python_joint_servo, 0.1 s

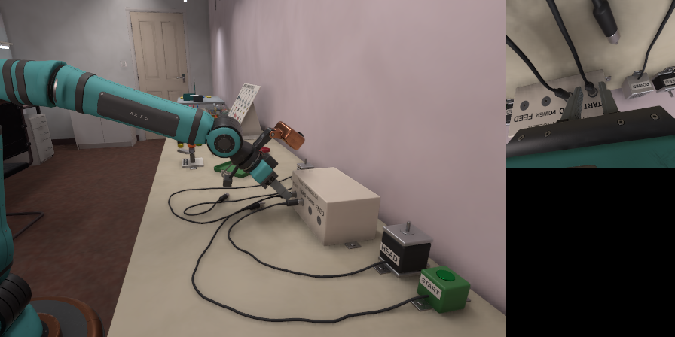R joints 12 6 103 10 27 -14, 846 -150 58, 69 -6 -73, 9 100 0, 30. Camera 544 -815 369, 29 90 -32, 95 -31 -1
arm.servo_j([0.212, 0.112, 1.798, 0.182, 0.479, -0.252])
arm.gripper.move(0.030)

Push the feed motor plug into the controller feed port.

arm.servo_j([0.214, 0.108, 1.797, 0.196, 0.486, -0.272])
